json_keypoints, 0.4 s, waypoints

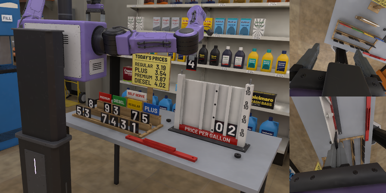R 432 -484 418, 0 1 -100, -98 18 0, 5. L 530 180 564, 0 0 -100, 0 -100 0, 94. Base. Camera -872 -810 558, 88 39 -26, 42 -91 4
{"right": {"points": [431.5, -485.3, 538.1, 444.0, -486.3, 418.1, 419.1, -481.8, 418.1]}, "left": {"points": [529.7, 179.8, 683.6, 529.8, 122.8, 563.6, 529.8, 236.8, 563.6]}, "base": [0.0, 0.0, 0.000]}

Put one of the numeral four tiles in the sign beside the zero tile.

{"right": {"points": [436.9, -583.5, 527.5, 449.5, -585.4, 407.5, 424.4, -580.8, 407.5]}, "left": {"points": [529.8, 179.9, 683.6, 529.9, 123.0, 563.5, 529.8, 237.0, 563.6]}}
